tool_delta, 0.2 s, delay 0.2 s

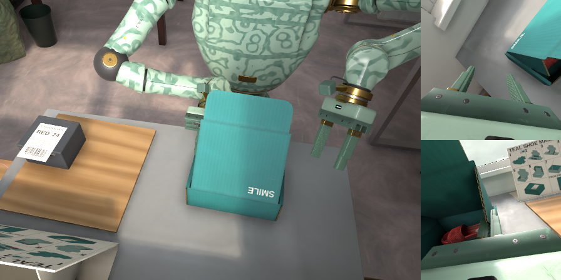R -1 651 510, -19 7 -98, -98 0 19, 2. L 272 556 424, -29 74 -61, -28 54 79, 70. Base. Camera 1557, 3 77 64, 100 -4 0

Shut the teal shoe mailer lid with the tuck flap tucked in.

R498501501500499500498 L569487448474474542500
